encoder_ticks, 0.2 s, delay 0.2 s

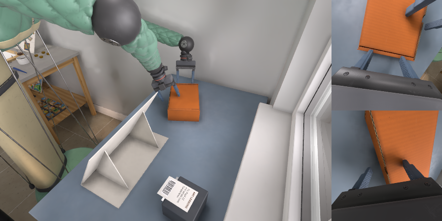R joints 75 12 -125 88 45 -57 20, 730 54 67, 38 -5 -92, 91 -12 39, 86. L joints 42 32 -59 72 76 -70 -71, 825 174 85, -6 -42 -90, -99 13 0, 74. Torso joints 925. Base. Camera 695 -821 700, 1 77 -64, 100 -4 -4
2901,2183,626,3047,2564,1394,2278,86,2529,2409,1374,2869,2915,1257,1237,74,925,0,0,2048

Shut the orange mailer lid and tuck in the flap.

2888,2159,643,3014,2594,1374,2290,85,2564,2398,1327,2854,2843,1222,1241,75,924,0,0,2048
